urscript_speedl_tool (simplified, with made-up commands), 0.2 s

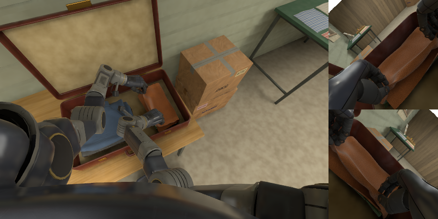R -48 753 319, 13 99 10, 74 -17 65, 0, tips 17 45 122, 22 61 126, 4 59 125, -13 54 122, -27 56 109. L -129 748 493, 19 98 4, -96 19 -20, 0, tips 17 -43 123, 21 -58 126, 4 -55 125, -13 -50 122, -27 -52 109. Base. Head 11 63. Camera 1622, 0 89 45, 100 0 0

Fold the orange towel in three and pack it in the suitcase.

right: speedl(in_tool([0.001, -0.002, -0.001, 0.02, 0.01, 0.00]), a=5)
right: rq_move(255)
right: set_thumb([-0.008, -0.061, 0.025])
right: set_index([0.001, 0.035, 0.013])
right: set_middle([-0.002, 0.017, 0.005])
right: set_ring([0.000, 0.013, 0.000])
right: set_little([-0.003, 0.013, 0.000])
left: speedl(in_tool([0.001, 0.002, -0.003, -0.05, -0.01, 0.00]), a=5)
left: rq_move(250)
left: set_thumb([-0.012, 0.108, 0.040])
left: set_index([0.003, -0.068, 0.020])
left: set_middle([-0.001, -0.040, 0.011])
left: set_ring([0.000, -0.035, 0.000])
left: set_little([0.002, -0.019, 0.000])
set_base([0.000, 0.000, 0.00])
set_head([0.00, 0.00])
